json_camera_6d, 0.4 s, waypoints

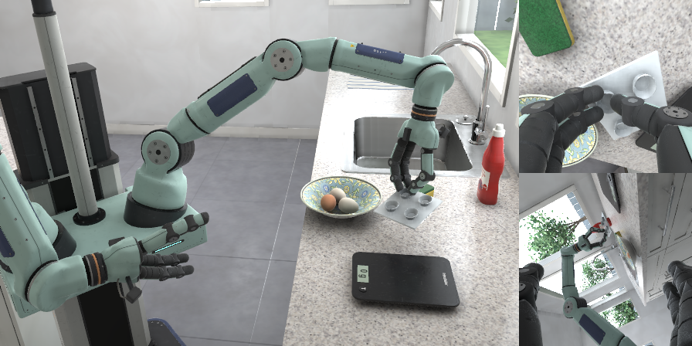R -141 145 1054, 86 -18 47, -28 60 75, 152, tips 0 -92 177, 15 91 179, -15 90 178. L 382 32 1326, -10 94 34, 42 35 -84, 7, tips 0 17 175, 15 -11 174, -15 -13 177. Camera 749, -4 -89 -45
{"right": {"position": [-0.141, 0.145, 1.054], "rotation": [0.419, 0.777, -0.470, -0.282, 0.604, 0.745], "gripper": 0.152, "thumb": [0.000, -0.092, 0.177], "index": [0.015, 0.091, 0.179], "middle": [-0.015, 0.090, 0.178]}, "left": {"position": [0.382, 0.032, 1.326], "rotation": [0.903, -0.053, 0.426, 0.417, 0.347, -0.840], "gripper": 0.007, "thumb": [0.000, 0.017, 0.175], "index": [0.015, -0.011, 0.174], "middle": [-0.015, -0.013, 0.177]}}

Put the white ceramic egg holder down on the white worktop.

{"right": {"position": [-0.141, 0.145, 1.054], "rotation": [0.420, 0.777, -0.470, -0.282, 0.604, 0.745], "gripper": 0.152, "thumb": [0.000, -0.092, 0.177], "index": [0.015, 0.090, 0.179], "middle": [-0.015, 0.090, 0.178]}, "left": {"position": [0.406, 0.088, 1.338], "rotation": [0.850, -0.017, 0.527, 0.512, 0.264, -0.818], "gripper": 0.000, "thumb": [0.000, -0.004, 0.164], "index": [0.015, 0.000, 0.169], "middle": [-0.015, 0.003, 0.169]}}
